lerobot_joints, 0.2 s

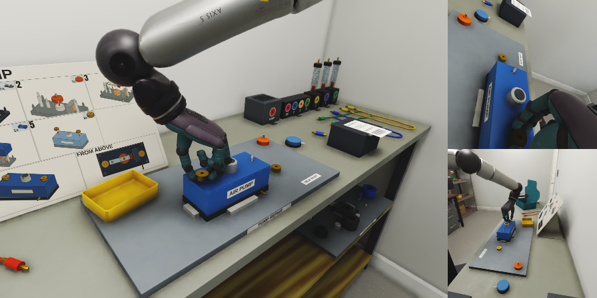R joints -16 95 63 58 97 -101 -6, 484 287 98, 0 0 -100, -18 -98 0, 20, tips 15 28 125, 24 62 126, 6 64 126, -10 40 66, -22 39 59. Torso joints 892. Camera 72 455 369, 80 -41 -45, -43 -90 5
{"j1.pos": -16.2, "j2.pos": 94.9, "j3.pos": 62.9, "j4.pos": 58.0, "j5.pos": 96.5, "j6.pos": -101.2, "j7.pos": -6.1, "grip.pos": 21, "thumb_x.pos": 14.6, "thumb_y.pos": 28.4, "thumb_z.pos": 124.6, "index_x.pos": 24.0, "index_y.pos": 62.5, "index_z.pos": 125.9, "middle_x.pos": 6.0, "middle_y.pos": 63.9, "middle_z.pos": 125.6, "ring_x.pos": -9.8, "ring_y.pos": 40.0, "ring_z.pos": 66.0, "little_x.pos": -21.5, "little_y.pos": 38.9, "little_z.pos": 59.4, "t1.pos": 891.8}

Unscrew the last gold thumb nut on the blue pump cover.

{"j1.pos": -14.2, "j2.pos": 89.9, "j3.pos": 57.5, "j4.pos": 73.8, "j5.pos": 84.0, "j6.pos": -92.3, "j7.pos": -23.1, "grip.pos": 4, "thumb_x.pos": 15.0, "thumb_y.pos": 35.0, "thumb_z.pos": 123.6, "index_x.pos": 23.9, "index_y.pos": 60.6, "index_z.pos": 124.8, "middle_x.pos": 6.0, "middle_y.pos": 60.3, "middle_z.pos": 124.7, "ring_x.pos": -9.8, "ring_y.pos": 40.0, "ring_z.pos": 64.5, "little_x.pos": -21.4, "little_y.pos": 39.3, "little_z.pos": 58.4, "t1.pos": 891.8}
